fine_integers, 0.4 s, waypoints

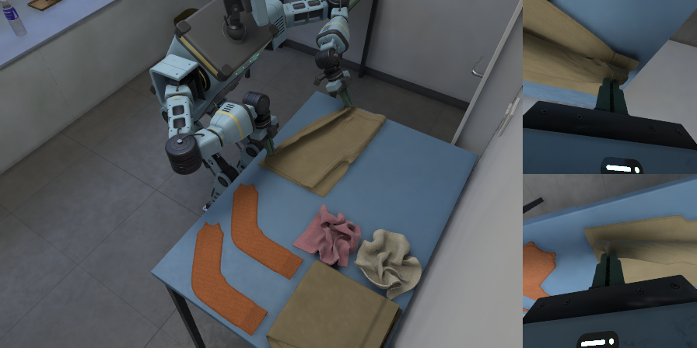R 417 -195 863, 27 0 -96, 0 100 0, 3. L 537 206 849, 58 -1 -81, 2 100 0, 3. Base. Camera 977 -1036 1962, -37 51 -77, 83 56 -3
41729,-19496,86306,38,28665,-65,333,53704,20585,84911,226,25174,-114,283,0,0,0

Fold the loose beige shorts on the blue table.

46214,-19402,90598,41,28173,-113,23,55988,20448,86961,206,25373,-1,95,2,1,1
